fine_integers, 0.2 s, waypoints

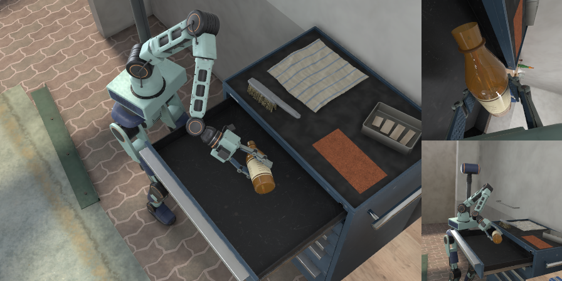R 660 -88 1068, 87 17 -45, 34 46 82, 69. Camera 1181 -871 2607, -40 42 -82, 79 61 -7
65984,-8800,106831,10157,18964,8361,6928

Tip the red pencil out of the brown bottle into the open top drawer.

66386,-8142,106984,8724,19050,7900,6334
